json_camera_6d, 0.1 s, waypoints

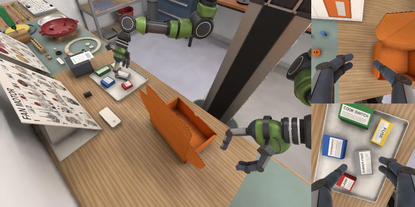R -189 -185 802, -16 54 83, 35 -75 56, 73, tips 0 -46 146, 12 44 147, -12 44 147. L 231 153 429, -42 66 63, -59 -72 36, 46, tips 0 32 145, 12 -31 147, -12 -32 147. Base. Camera 1391, 1 -59 -80
{"right": {"position": [-0.189, -0.185, 0.802], "rotation": [-0.921, -0.383, 0.065, 0.352, -0.752, 0.557], "gripper": 0.073, "thumb": [0.000, -0.046, 0.146], "index": [0.012, 0.044, 0.147], "middle": [-0.012, 0.044, 0.147]}, "left": {"position": [0.231, 0.153, 0.429], "rotation": [-0.688, 0.224, -0.690, -0.594, -0.719, 0.360], "gripper": 0.046, "thumb": [0.000, 0.032, 0.145], "index": [0.012, -0.031, 0.147], "middle": [-0.012, -0.032, 0.147]}, "base": [0.000, 0.000, 0.000]}

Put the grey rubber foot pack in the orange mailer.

{"right": {"position": [-0.189, -0.167, 0.828], "rotation": [-0.918, -0.391, 0.067, 0.360, -0.749, 0.557], "gripper": 0.074, "thumb": [0.000, -0.047, 0.146], "index": [0.012, 0.045, 0.147], "middle": [-0.012, 0.045, 0.147]}, "left": {"position": [0.230, 0.154, 0.429], "rotation": [-0.689, 0.229, -0.688, -0.598, -0.717, 0.360], "gripper": 0.046, "thumb": [0.000, 0.033, 0.145], "index": [0.012, -0.031, 0.147], "middle": [-0.012, -0.032, 0.147]}, "base": [0.000, 0.000, 0.000]}
